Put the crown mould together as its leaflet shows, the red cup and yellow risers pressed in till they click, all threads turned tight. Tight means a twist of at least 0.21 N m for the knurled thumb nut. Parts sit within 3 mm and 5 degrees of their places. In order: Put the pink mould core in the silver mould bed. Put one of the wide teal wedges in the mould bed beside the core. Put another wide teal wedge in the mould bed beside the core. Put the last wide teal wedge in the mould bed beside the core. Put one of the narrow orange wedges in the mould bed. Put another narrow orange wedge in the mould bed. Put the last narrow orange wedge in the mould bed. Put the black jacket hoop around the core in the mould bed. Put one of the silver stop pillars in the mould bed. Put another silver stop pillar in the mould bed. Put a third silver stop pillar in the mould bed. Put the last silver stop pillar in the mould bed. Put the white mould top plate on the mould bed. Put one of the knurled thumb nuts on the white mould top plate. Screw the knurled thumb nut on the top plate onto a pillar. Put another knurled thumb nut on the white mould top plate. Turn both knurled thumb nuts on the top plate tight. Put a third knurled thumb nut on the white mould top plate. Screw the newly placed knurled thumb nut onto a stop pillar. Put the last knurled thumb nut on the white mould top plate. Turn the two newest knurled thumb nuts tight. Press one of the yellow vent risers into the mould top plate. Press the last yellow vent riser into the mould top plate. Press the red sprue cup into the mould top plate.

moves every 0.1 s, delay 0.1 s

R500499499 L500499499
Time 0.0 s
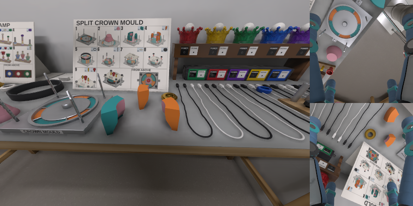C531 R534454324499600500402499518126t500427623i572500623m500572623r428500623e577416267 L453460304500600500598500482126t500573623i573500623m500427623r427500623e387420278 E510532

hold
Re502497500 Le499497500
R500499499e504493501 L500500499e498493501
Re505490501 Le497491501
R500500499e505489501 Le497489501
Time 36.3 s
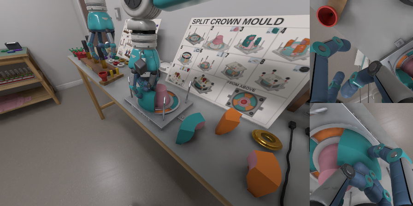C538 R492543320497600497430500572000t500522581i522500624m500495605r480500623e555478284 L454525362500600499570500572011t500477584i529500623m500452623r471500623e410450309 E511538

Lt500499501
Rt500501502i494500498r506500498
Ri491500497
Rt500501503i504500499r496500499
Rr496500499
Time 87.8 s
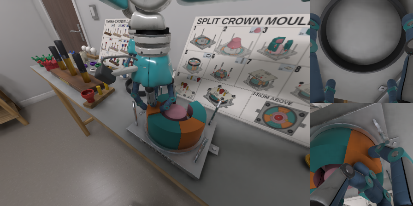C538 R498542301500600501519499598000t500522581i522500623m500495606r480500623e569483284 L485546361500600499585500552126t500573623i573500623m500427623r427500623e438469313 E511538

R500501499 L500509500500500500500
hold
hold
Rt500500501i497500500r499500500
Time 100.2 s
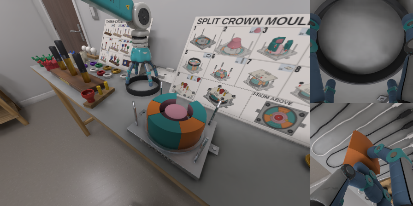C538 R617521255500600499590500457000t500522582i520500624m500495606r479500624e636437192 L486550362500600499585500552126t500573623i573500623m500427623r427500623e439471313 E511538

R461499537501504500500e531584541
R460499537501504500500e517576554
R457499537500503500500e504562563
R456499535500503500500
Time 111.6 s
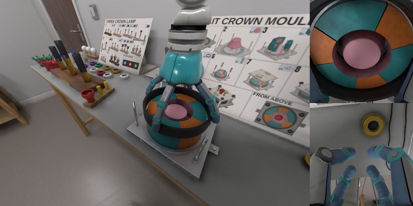C538 R580524275500600500502500400027t500480623i521500623m500520623r479500623e640472233 L512543300500600499559501581126t500586614i587500614m500413614r412500613e453449308 E511538

L499514499501500500500i467502512r529502512
L499512499i467502512r529502512
L500509499i467502512r530502512
L500505500i467502512r529502512
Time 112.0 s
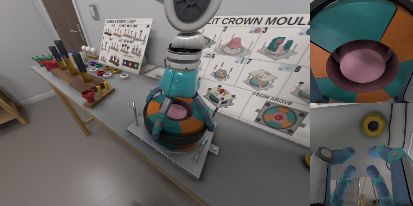C538 R580524275500600500502500400027t500480623i521500623m500520623r479500623e640472233 L512549300500600499559501581126t500586614i587500614m500413614r412500613e455453308 E511538

L500502500i467502512r529502512
Li467502512r530502512
Li467502512r530502512
Li467502512r530502512
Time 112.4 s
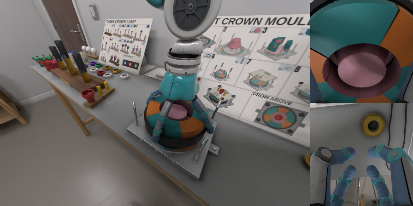C538 R580524275500600500502500400027t500480623i521500623m500520623r479500623e640472233 L512550300500600499559500581126t500586614i587500614m500413614r412500613e455453308 E511538

L499501499i467502512r530502512
R502499500 Lt500486507i476502510m500521510r522502510
R509499502 Lt500495502i492500504m500507504r507500504
R518499502 Lt500501500i501500500m500499500r499500500
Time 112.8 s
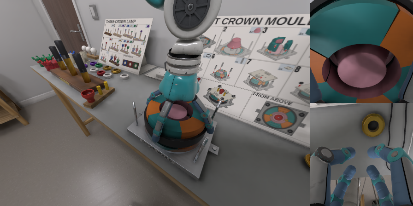C538 R581525275500600500502500400027t500480623i521500623m500520623r479500623e641472232 L512550300501600499559500581126t500587613i587500614m500413614r412500613e455453308 E511538

R530499496 Lt500502499i502500499m500498499r498500499
R540500488 Lt500503498i503500498m500497498r497500498
R545501480 Lt500503497i504500498m500496498r497500498
R545501476 L499498499t500505495i505500496m500494496r495500496
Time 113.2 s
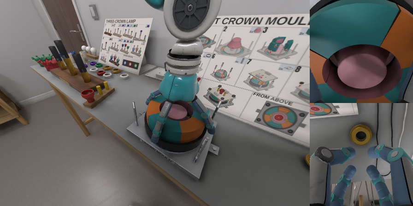C538 R596525272499600500502500400027t500480623i521500623m500520623r479500623e644463215 L512550300500600499559500581126t500590611i590500612m500409612r409500611e455453308 E511538

R544502474 L500490500t500505496i504500497m500495496r496500497
R543502473 L499479500t500503498m500498498
R542502471 L495470503500501500500t500501500i503500498r498500499
R541502470 L489465507
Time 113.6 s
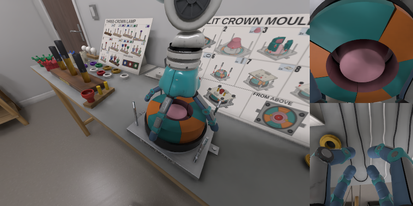C538 R616527261500600500502500400027t500480623i521500623m500520623r479500623e640446195 L512544300500600499559500581126t500595607i592500610m500405608r406500609e452448308 E511538

R541502470 L478465515500503500500
R541503470 L468468522500505500500
R540503469 L462472527500506500500
R540503469 L460476528500506500500
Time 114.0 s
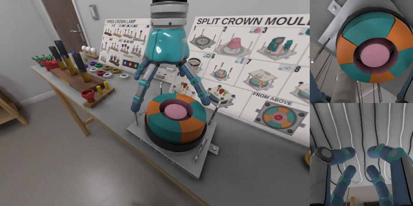C538 R634528248500600501502501400027t500480623i521500623m500520623r479500623e633433186 L501530308500600499563500578126t500595608i594500609m500405609r404500609e435440309 E511538

R540503468 L460478529500506500500
R539504467 L459480529500506501500e461492494
R538504466 L459481529500506501500e463493492
R538504466 L459481529500506500500e464496491
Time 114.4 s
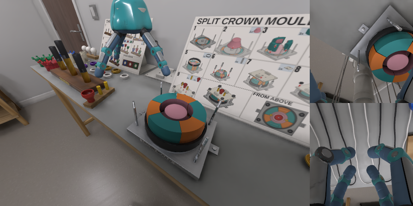C538 R652531234500600501502501400027t500480623i521500623m500520623r479500623e629429183 L483521321500600499570500571126t500595608i594500609m500405609r404500609e417437306 E511538

R538504466 L458482529500506500500
R536506465 L458482530500506501500
R533508465 L458483530501506501500
R528509466 L458484530501506500500
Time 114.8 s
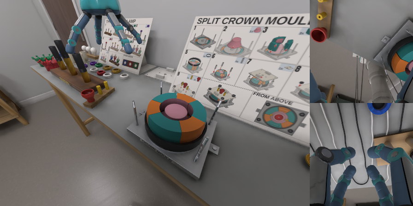C538 R668533218500600501502501400027t500480623i521500623m500520623r479500623e630430181 L465513334500600499576501565126t500595608i594500609m500405609r404500609e403436302 E511538

R517509474499500500500 L460486528500505500500
R507509482 L462488527500503500500
R502505491 L471491521500502500500
R500501497 L479495514
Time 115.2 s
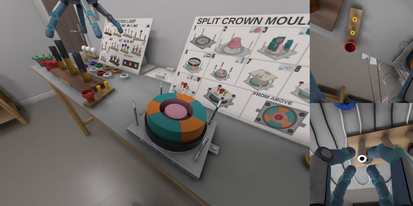C538 R675538208500600500502500400027t500480623i521500623m500520623r479500623e631432181 L448508346501600499580500560126t500595608i594500609m500405609r404500609e395438299 E511538

L490497507
L497498502
hold
R500499499
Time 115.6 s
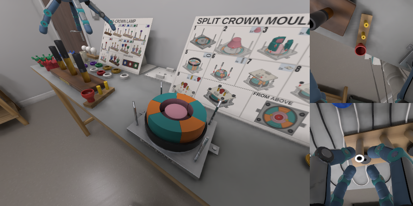C538 R675538208500600500502500400027t500480623i521500623m500520623r479500623e631432181 L444507349501600499581500559126t500595608i594500609m500405609r404500609e394439299 E511538

hold
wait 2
L501499499
hold
hold
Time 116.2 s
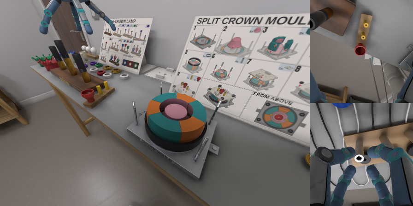C538 R675538208500600500502500400027t500480623i521500623m500520623r479500623e631432181 L444507349500600499581500559126t500595608i594500609m500405609r404500609e395439299 E511538

hold
R496505499 Lt500491507i491500506m500509506r508500505
R493511498501500501500 Lt500488510i488500509m500513509r511500508
R495515498 Lt500488509i488500508r511500507
R499514499 Lt500488508i491500506m500510506r509500506
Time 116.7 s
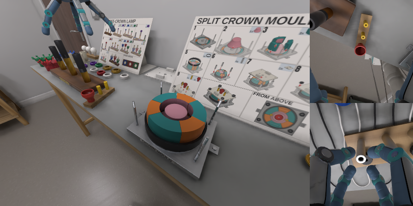C538 R673541208499600500502500400027t500480623i521500623m500520623r479500623e632434182 L444507349500600499581500559126t500586615i587500615m500413614r412500614e395439299 E511538

R500508499 Lt500488507i490500506m500513508r511500507
Lt500493504i494500503m500510506r512500507
Lt500498501i494500503m500504502r506500503
Lt500499500i495500503m500504502r506500503
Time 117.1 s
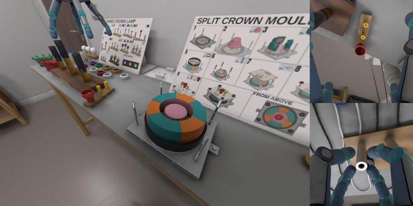C538 R673544208499600501502501400027t500480623i521500623m500520623r479500623e633435183 L444507349500600499581500559126t500574622i577500620m500425622r423500621e395439299 E511538

Lm500502501
Lt500499501
R500499500 Li495500502m500504502r504500502
Lt500491503i484500505m500516505r516500505
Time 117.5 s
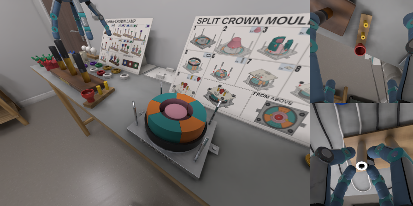C538 R673544208499600501502501400027t500480623i521500623m500520623r479500623e633435183 L444507349500600499581500559126t500574622i573500623m500427623r427500623e395439299 E511538

Lt500499501i499500500m500499500r499500500
R499499500 Li503500499m500497499r497500499
hold
R500499500
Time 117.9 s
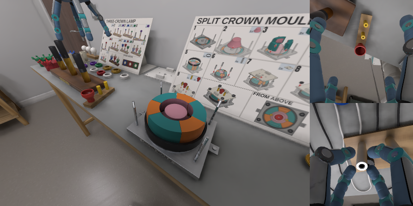C538 R673545208499600501502501400027t500480623i521500623m500520623r479500623e633435183 L444507349500600499581500559126t500572624i570500624m500430624r430500624e395439299 E511538

Rt500505500i495500500m500495500r505500500 Li502500499r498500499
hold
Ri495500500m500495500r505500500
Rt500505500i495500500m500495500r505500500
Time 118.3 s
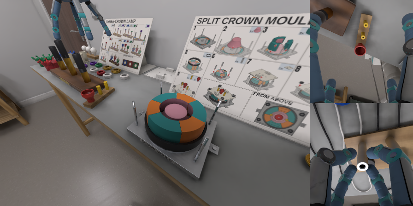C538 R673545208499600501502501400020t500484623i517500623m500517623r483500623e633435183 L444507349500600499581500559126t500573623i572500623m500428624r427500623e395439299 E511538

Rt500504500i495500500m500495500r505500500
Rt500504500i495500500m500495500r505500500
Rt500505500i494500500r506500500
Rt500503498i494500497m500494497r506500497
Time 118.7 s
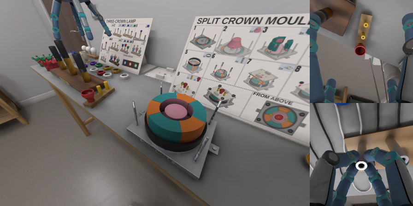C538 R673545208499600501502501400013t500487623i513500624m500513624r487500624e633435183 L444507349500600499581500559126t500573623i573500623m500428624r427500623e395439299 E511538

Rt500511493i482500489m500481489r518500489
Rt500518487i473500479m500471479r528500479
Rt500521486i470500477m500470477r530500477
Rt500520487i471500478
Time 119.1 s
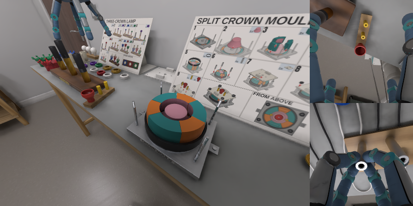C538 R673545208499600501502501400009t500489622i511500623m500512623r489500623e633435183 L444507349500600499581500559126t500573623i573500623m500428624r427500623e395439299 E511538

Rt500519487r529500478
hold
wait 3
Re500503494
hold
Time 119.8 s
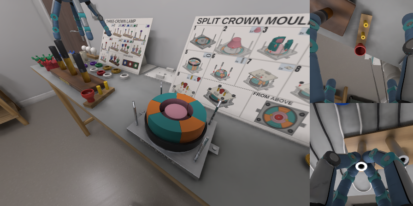C538 R673545208499600500502500400009t500489622i511500622m500511623r489500623e633436182 L444507349500600499581500559126t500573623i573500623m500428624r427500623e395438299 E511538

Re499504492
Re499506491
Re499506491 Le502497500
R500499499
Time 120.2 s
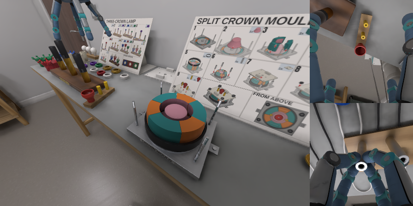C538 R673545208499600501502501400009t500489622i511500622m500511623r489500623e633438178 L444507349500600499581500559126t500573623i573500623m500428624r427500623e395438299 E511538

R500496499e498503492
R499488499
R499478500
R500471502
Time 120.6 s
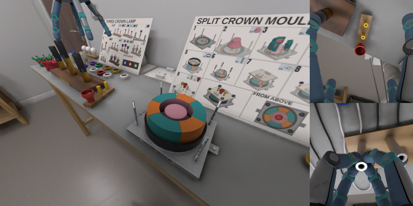C538 R673541208499600501502501400009t500489622i511500622m500511623r489500623e630437174 L444507349500600499581500559126t500573623i573500623m500428624r427500623e395438299 E511538

R499465506500501500500
R495459512500502500500
R488457519500503500500
R480461524500504500500e490492492
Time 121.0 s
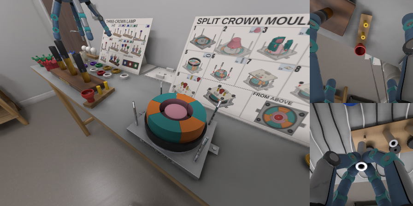C538 R671525212500600501500501400009t500489622i511500622m500511623r489500623e625432170 L444507349500600499581500559126t500573623i573500623m500428624r427500623e395438299 E511538

R473468529500506500500e492494494
R468475531500507500500e496495499
R464482532500508500500
R462487532500508500500
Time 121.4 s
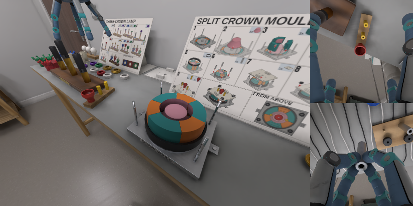C538 R659513225500600500491500400009t500489622i511500622m500511623r489500623e623429169 L444508349500600499581500559126t500573623i573500623m500428624r427500623e395438299 E511538

R460490532500508501500
R460493532500508501500
R460495532500508500500
R459497531500508500500
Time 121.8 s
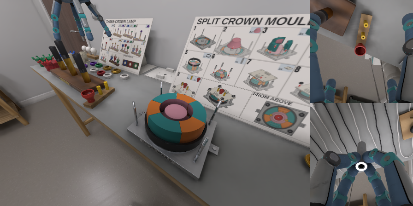C538 R641509239499600500479500402009t500489622i511500622m500511623r489500623e626430174 L444508349500600499581500559126t500573623i573500623m500428624r427500623e395438299 E511538

R458498531500508500500
R458499531500508500500
R458500531501508500500
R458500530501508500500
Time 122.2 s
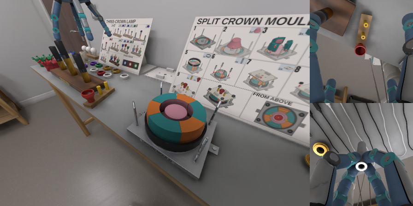C538 R622509253500600500468500405009t500489622i511500622m500511623r489500623e635437186 L444508349500600499581500559126t500573623i573500623m500428624r427500623e395438299 E511538

R458500529500508500500
R458501529500508500500
R458502529501509500500e511532557
R457503529501509501500e503527560
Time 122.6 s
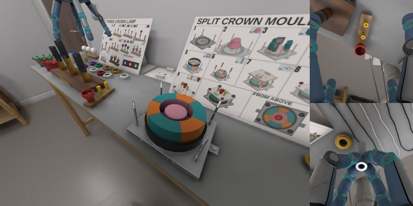C538 R604510266500600500457500410009t500489622i511500622m500511623r489500623e643451208 L444508349500600499581500559126t500573623i573500623m500428624r427500623e395438299 E511538

R456502529500508501500
R456503528500508500500
R456504527500508500500e484516559
R456504527500508500500
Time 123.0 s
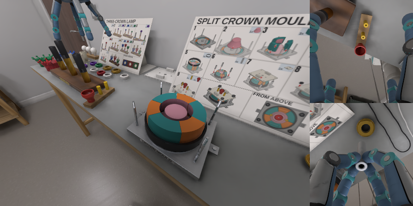C538 R584511279500600500446499416009t500489622i511500622m500511623r489500623e639461236 L444508349500600499581500559126t500573623i573500623m500428624r427500623e395438299 E511538

R456503527501508500500
R455504526501508501500
R455505524500507501500
R455505523500506500500r529500477
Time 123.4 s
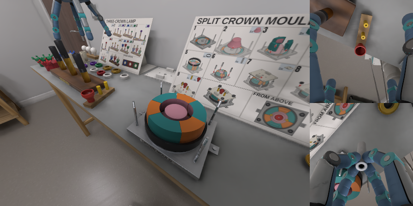C538 R565514291499600499436499423009t500489622i511500622m500511623r489500623e626466258 L444507349500600499581500559126t500573623i573500623m500428624r427500623e395438299 E511538

R454505522501505500500
R455506519501504500500
R461508512
R472509504
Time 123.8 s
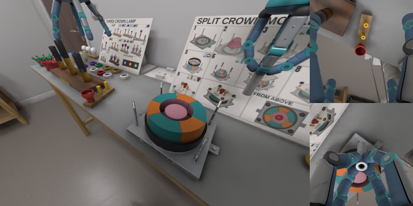C538 R545517300500600499431499427009t500489622i511500622m500511623r489500622e610470272 L444508349500600499581500559126t500573623i573500623m500428624r427500623e395438299 E511538

R484507498
R493503498
hold
hold
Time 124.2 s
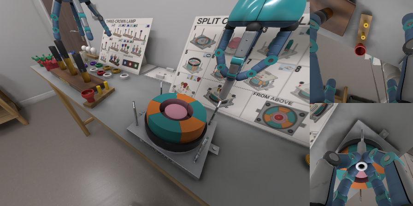C538 R538520301500600500431500427009t500489622i511500622m500511623r489500622e606471274 L444507349500600499581500559126t500573623i573500623m500428624r427500623e395438299 E511538

R501499498500501500500
R501500497
R501501498
hold
